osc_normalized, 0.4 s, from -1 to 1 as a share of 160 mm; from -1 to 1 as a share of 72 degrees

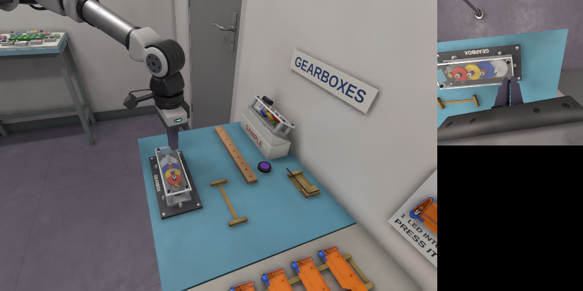R 608 -203 65, 0 0 -100, 56 83 0, 4. Base. Camera 241 -512 444, 70 33 -63, 47 -88 5

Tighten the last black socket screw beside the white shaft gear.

[0.000, 0.000, 0.000, 0.000, 0.000, 0.000, 0.65, 0.000, 0.000, 0.000]
